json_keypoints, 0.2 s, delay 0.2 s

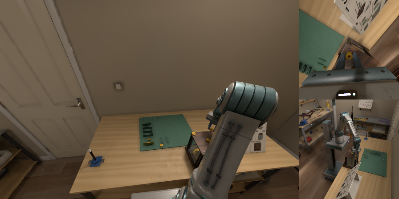R 439 -332 253, 0 0 -100, -79 -62 0, 23. Base. Camera 12 142 810, 83 -7 -55, -9 -100 0
{"arm": {"points": [439.6, -331.4, 373.4, 456.3, -318.3, 253.3, 422.1, -344.9, 253.5]}, "base": [0.0, 0.0, 0.000]}

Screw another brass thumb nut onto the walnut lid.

{"arm": {"points": [442.4, -337.0, 360.8, 454.3, -327.6, 240.7, 429.4, -347.0, 240.9]}}
